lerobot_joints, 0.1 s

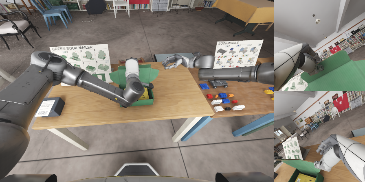R joints 70 63 -102 83 35 27 121, 729 -197 222, -12 89 -44, 99 12 -3, 32, tips 15 27 134, 25 75 135, 7 75 135, -11 76 131. L joints 76 32 -104 111 -14 -104 122, 667 12 267, 79 4 -61, -60 -10 -79, 0, tips 17 -42 134, 25 -56 136, 7 -57 136, -11 -59 132. Torso joints 784. Base. Head 0 50. Camera 130 -2 678, 64 0 -77, -1 -100 0
{"right_j1.pos": 70.0, "right_j2.pos": 62.6, "right_j3.pos": -101.9, "right_j4.pos": 83.0, "right_j5.pos": 35.3, "right_j6.pos": 26.6, "right_j7.pos": 121.2, "right_grip.pos": 31, "right_thumb_x.pos": 14.7, "right_thumb_y.pos": 26.8, "right_thumb_z.pos": 133.8, "right_index_x.pos": 24.7, "right_index_y.pos": 74.7, "right_index_z.pos": 135.3, "right_middle_x.pos": 6.7, "right_middle_y.pos": 75.1, "right_middle_z.pos": 135.0, "right_ring_x.pos": -11.3, "right_ring_y.pos": 75.8, "right_ring_z.pos": 131.3, "left_j1.pos": 76.2, "left_j2.pos": 31.8, "left_j3.pos": -104.2, "left_j4.pos": 110.6, "left_j5.pos": -14.3, "left_j6.pos": -103.9, "left_j7.pos": 122.3, "left_grip.pos": 0, "left_thumb_x.pos": 17.2, "left_thumb_y.pos": -42.2, "left_thumb_z.pos": 134.0, "left_index_x.pos": 24.7, "left_index_y.pos": -56.4, "left_index_z.pos": 136.1, "left_middle_x.pos": 6.8, "left_middle_y.pos": -57.4, "left_middle_z.pos": 135.7, "left_ring_x.pos": -11.5, "left_ring_y.pos": -58.5, "left_ring_z.pos": 132.4, "t1.pos": 783.7, "forward.pos": 0.0, "left.pos": 0.0, "turn_left.pos": 0.0, "pan.pos": -0.5, "tilt.pos": 50.3}

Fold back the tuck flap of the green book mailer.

{"right_j1.pos": 70.1, "right_j2.pos": 62.4, "right_j3.pos": -102.0, "right_j4.pos": 82.7, "right_j5.pos": 35.3, "right_j6.pos": 26.7, "right_j7.pos": 121.4, "right_grip.pos": 31, "right_thumb_x.pos": 14.5, "right_thumb_y.pos": 26.9, "right_thumb_z.pos": 133.8, "right_index_x.pos": 24.6, "right_index_y.pos": 74.3, "right_index_z.pos": 135.5, "right_middle_x.pos": 6.7, "right_middle_y.pos": 75.1, "right_middle_z.pos": 134.9, "right_ring_x.pos": -11.3, "right_ring_y.pos": 75.8, "right_ring_z.pos": 131.3, "left_j1.pos": 73.0, "left_j2.pos": 28.0, "left_j3.pos": -108.2, "left_j4.pos": 103.0, "left_j5.pos": -24.2, "left_j6.pos": -108.0, "left_j7.pos": 125.0, "left_grip.pos": 0, "left_thumb_x.pos": 17.9, "left_thumb_y.pos": -55.5, "left_thumb_z.pos": 129.4, "left_index_x.pos": 22.6, "left_index_y.pos": -45.9, "left_index_z.pos": 132.0, "left_middle_x.pos": 6.5, "left_middle_y.pos": -52.3, "left_middle_z.pos": 133.4, "left_ring_x.pos": -11.4, "left_ring_y.pos": -53.4, "left_ring_z.pos": 130.6, "t1.pos": 783.2, "forward.pos": 0.1, "left.pos": -0.1, "turn_left.pos": 0.0, "pan.pos": -0.6, "tilt.pos": 50.3}
